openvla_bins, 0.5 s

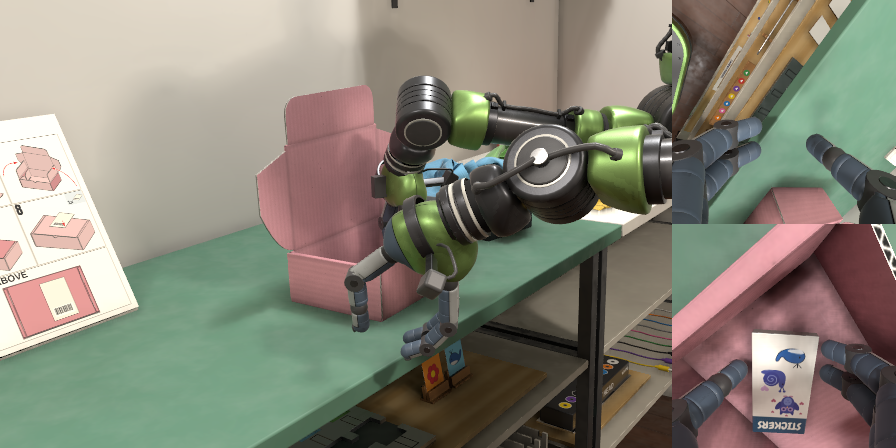R 101 54 1119, 5 97 26, 36 22 -90, 62, tips 0 -40 145, 12 39 146, -12 38 146. L 54 109 788, -33 81 49, -92 -38 0, 38, tips 0 28 146, 12 -27 147, -12 -27 146. Base. Camera 1189, -6 -96 -26

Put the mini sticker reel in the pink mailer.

139 71 129 130 134 128 126 128 128 128 128 128 128 128 129 128 128 128 128 128 128 128 76 128 128 128 128 128 128 128 128 128 128 128 128
